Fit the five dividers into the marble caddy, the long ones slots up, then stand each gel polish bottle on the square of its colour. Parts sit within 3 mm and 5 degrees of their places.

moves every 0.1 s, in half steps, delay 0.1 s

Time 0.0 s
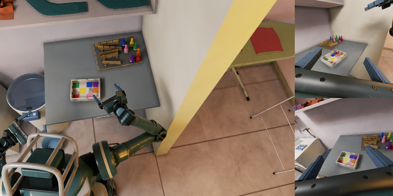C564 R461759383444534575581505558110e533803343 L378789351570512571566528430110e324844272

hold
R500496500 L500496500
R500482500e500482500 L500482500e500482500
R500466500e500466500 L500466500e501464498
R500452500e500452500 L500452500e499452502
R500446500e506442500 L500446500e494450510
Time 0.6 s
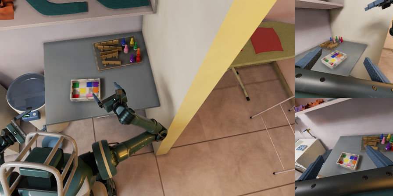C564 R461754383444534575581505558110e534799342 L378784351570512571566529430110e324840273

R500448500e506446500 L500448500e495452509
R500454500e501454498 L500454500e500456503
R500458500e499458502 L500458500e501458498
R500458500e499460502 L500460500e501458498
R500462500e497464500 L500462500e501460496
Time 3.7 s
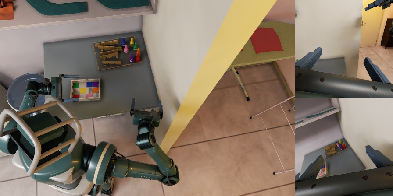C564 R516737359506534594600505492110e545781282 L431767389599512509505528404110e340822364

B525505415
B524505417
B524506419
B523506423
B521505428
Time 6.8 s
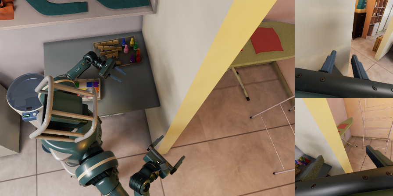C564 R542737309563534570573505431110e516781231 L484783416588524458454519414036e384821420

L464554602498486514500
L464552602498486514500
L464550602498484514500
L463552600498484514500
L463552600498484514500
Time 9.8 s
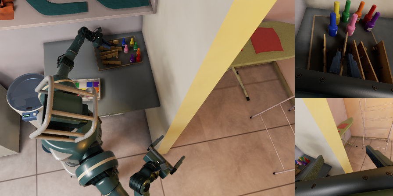C564 R542737309563534570573505431110e516781230 L452846516575566498498500400017e394799445

L500506500
hold
hold
hold
L500500500500500500483
hold
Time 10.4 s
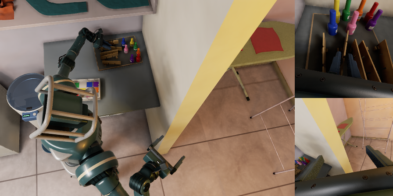C564 R542737309563534570573505431110e516781230 L452848516575566499498500400017e395799445

hold
hold
hold
hold
L500490500
L500472500
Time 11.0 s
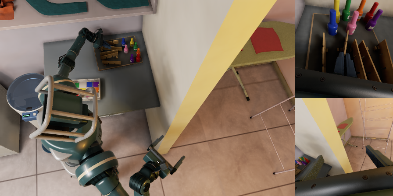C564 R542737309563534570573505431110e516781230 L452848516575566499498500400003e395799445

L497450495
L490430481e451508483
L480432456500498500500e434526463
L467452426e417540440
L458478405498496499500e410544424
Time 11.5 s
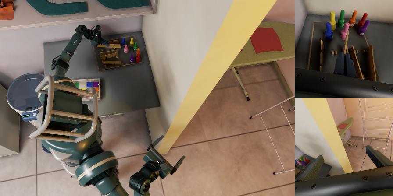C564 R542737309563534570573505431110e516781230 L450834510575566500499501400003e385801441

L456492398498496499500e416542416
L456498395498496499500e427538410
L455500394500498500500e437534405
L455502394500498500500
L455502394498496499500
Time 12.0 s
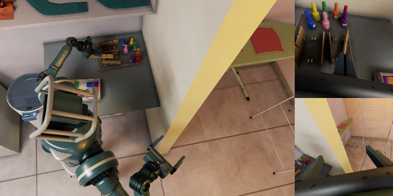C564 R542737309563534570573505431110e516781230 L439832483575566503503501400003e365811420

L455502394498496499500
L455502394498496499500
L456504395500496500500
L456504395
L457504394498498499500e494502373
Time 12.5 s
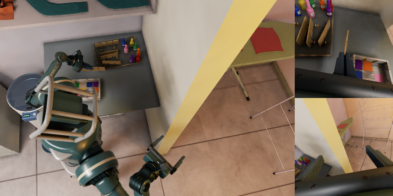C564 R542737309563534569573505431110e516781230 L427832456575565506508501400003e353815392

L459508398498496499500e507498371
L464518413e511490384
L475528441
L486528467498500499500
L495522485
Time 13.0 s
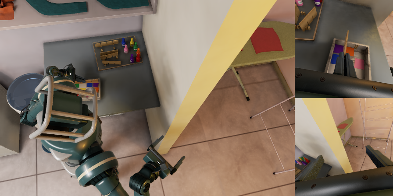C564 R542737309563534570573505431110e516781231 L418835435576565508510500400003e353813362

L498512496
L500506500
hold
hold
hold
L500504500
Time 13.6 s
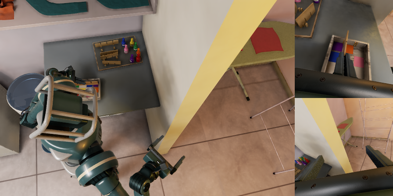C564 R542737309563534570573505431110e516781231 L418837434576565507510500400003e354812360

L501510498
L503516500
L502518501
L500522500
L498526499500498503500
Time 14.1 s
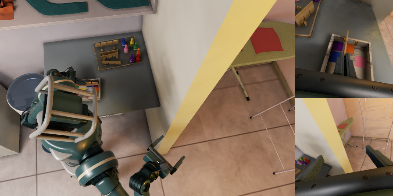C564 R542737309563534570573505431110e516781231 L418840434577564507510500400004e355813359

L498522499
hold
hold
hold
L500498500498500509500
L500490500498500514500
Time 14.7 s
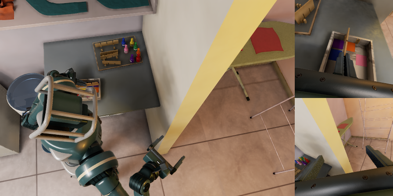C564 R542737309563534570573505431110e516781231 L418843434576564508510501401003e356813358

L499484502498500517500
L497482500497500516500
L500486500498500511500
L500492500
hold
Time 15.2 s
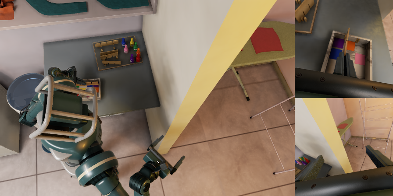C564 R542737309563534570573505431110e516781231 L418839434568573507511500401003e352812362

hold
hold
L501502498
L501504498
L501508498
L500512500
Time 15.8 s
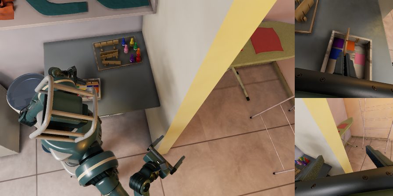C564 R542737309563534570573505431110e516781231 L418839434568573507511500401003e352812362

L500518500
L500522500
L500518500
hold
hold
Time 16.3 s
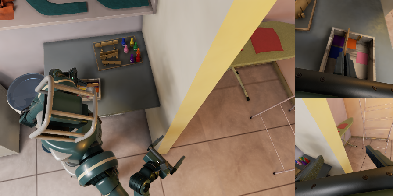C564 R542737309563534570573505431110e516781231 L418844434568573507510500401003e353812361

hold
L500506500
L500514500
L500520500
L500520500
hold
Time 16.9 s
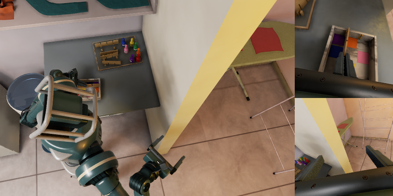C564 R542737309563534570573505431110e516781231 L418846434568573507510500401003e354813361

hold
L500502500499500502500
hold
hold
L500502500500500503514
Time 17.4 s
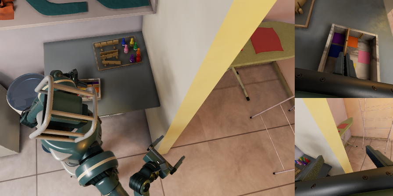C564 R542737309563534570573505431110e516781231 L418847434568573507510500401003e354813361

hold
hold
L500500500500500500500
L500498500
L500484500
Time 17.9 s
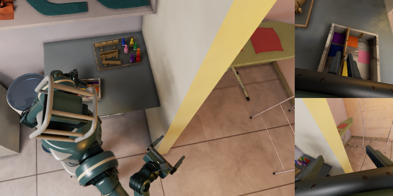C564 R542737309563534570573505431110e516781231 L418848434567574507510500401017e354813361

L500464503
L502438513501500498500e490500523
L505422525500498497500
L511428555500496497500
L515448583501496496500
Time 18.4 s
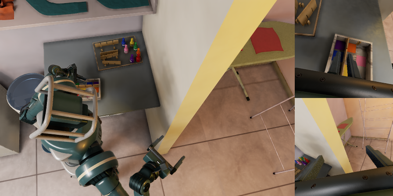C564 R542737309563534570573505431110e516781230 L419834438568573508512500401017e352813365

L520472602501496496500
L521488606501494496500
L522496609502494494500
L522500609502494494500
L522500609501494496500
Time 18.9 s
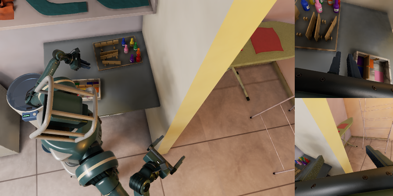C564 R542737309563534570573505431110e516781231 L424829464570570512516501401017e353814392

L522500609501492496500e534496586
L520500611502492494500e540494582
L520500608502494494500
L520500608501494496500
L522500609501492496500
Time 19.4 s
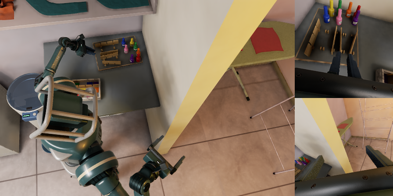C564 R542737309563534570573505431110e516781231 L429829490572567515520500402017e362812415

L522502609501492496500
L521508606504494495500
L521522598504494495500
L518538582
L511546552501496498500
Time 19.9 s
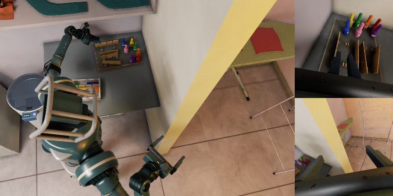C564 R542737309563534570573505431110e516781230 L435832519574564520526501403017e374804434

L506542524
L503530505
hold
hold
hold
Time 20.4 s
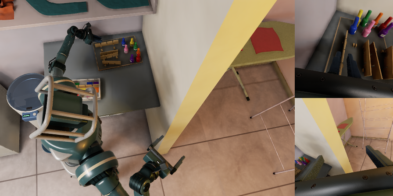C564 R542737309563534570573505431110e516781230 L436839524574564522527501404017e381802439

L510514501
L519530503
L524540505
L521540503
L514530502
L507518501
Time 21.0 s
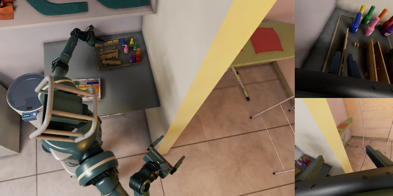C564 R542737309563534569573505431110e516781230 L440846525574564521527501404017e386803440

hold
L502502501
hold
hold
hold
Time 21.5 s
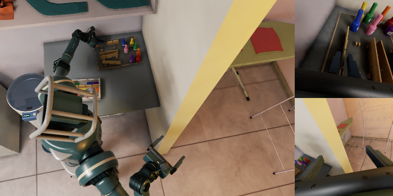C564 R542737309563534570573505431110e516781230 L441848525574564521527501404017e387803440

hold
L500500500500502500483
hold
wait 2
L500490500e502504494
L500474500
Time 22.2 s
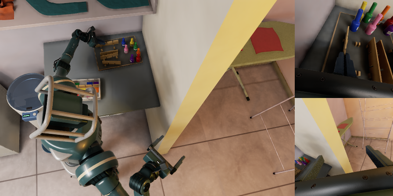C564 R542737309563534570573505431110e516781230 L441848526574564521526501403003e388803441

L498456490
L491444474
L484448446500502500500
L477458416500504500500
L473474397498506499500e430536423
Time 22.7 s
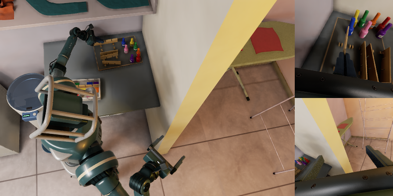C564 R542737309563534570573505431110e516781231 L439837520574564521526502404003e379805436

L471482387498506499500e439538415
L471490387498506499500
L471494387500506500500
L471496387500508500500
L470498386498508499500
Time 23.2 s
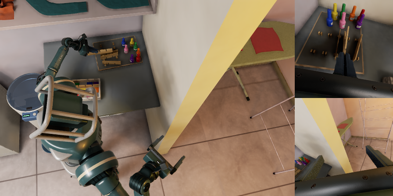C564 R542737309563534569573505431110e516781231 L432832492575564518522501402003e363813414

L470500386498506499500
L472502386498506499500
L472504386498506499500
L471504387498506499500e484500388
L470506386500506500500
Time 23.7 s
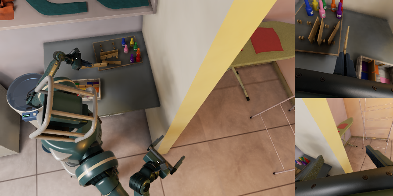C564 R542737309563534569573505431110e516781231 L425832462576563514517500401003e353815388

L471508384500508500500
L472510386
L474512390498506499500
L475516404498506499500
L482518429
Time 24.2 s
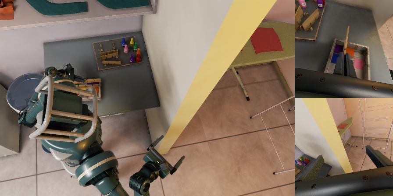C564 R542737309563534569573505431110e516781230 L417833433577563510513500401003e352810357

L488520455
L494516479500502500500
L498510493
hold
L500502500
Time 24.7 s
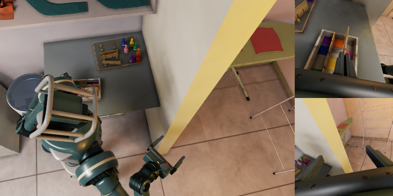C564 R542737309563534569573505431110e516781230 L414837422577563508510500401003e355806345

hold
hold
L500506500
L500512500
L500514500
L500516500
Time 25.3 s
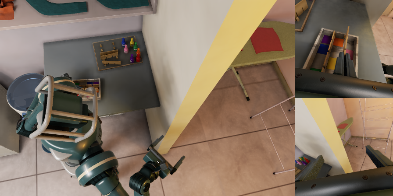C564 R542737309563534570573505431110e516781231 L414839422577563508510500401003e355806345

L500522500
L501524498
L500516500
L500506500
hold
